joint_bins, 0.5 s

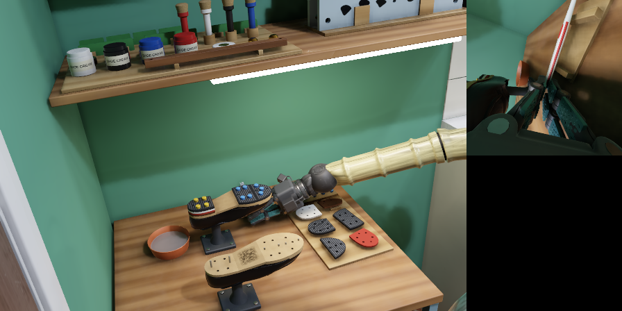R joints 107 26 64 94 -4 -18 12, 816 181 32, 15 90 -40, -7 -39 -92, 6. Torso joints 401. Base. Camera -200 464 792, 86 -20 -46, -28 -96 -10

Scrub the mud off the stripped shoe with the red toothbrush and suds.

133 137 128 134 123 123 134 0 129 128 128 128
